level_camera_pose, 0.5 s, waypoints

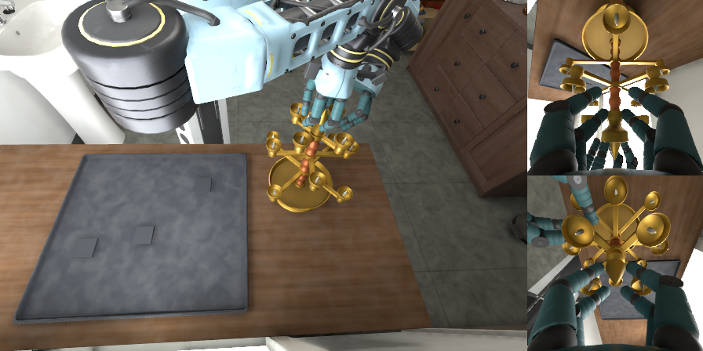R 124 360 368, -12 99 0, 1 0 -100, 28, tips 18 -22 130, 19 22 131, -19 15 129, -19 -15 129. L 198 419 426, -49 70 -51, 71 0 -70, 34, tips 19 25 131, 19 -25 131, -19 -17 133, -19 16 133. Base. Camera 686, 4 85 52, 100 -5 0
R531590342488599500501500400028t500500500i500500500m500500500r500500500 L550605356451570449571500430034t500500500i500500500m500500500r500500500 B500500500

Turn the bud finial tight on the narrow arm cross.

R534590338497599488597500478030t500499501i500501500m500508502r500492502 L549605356451571449572499430033m500513496r500487496
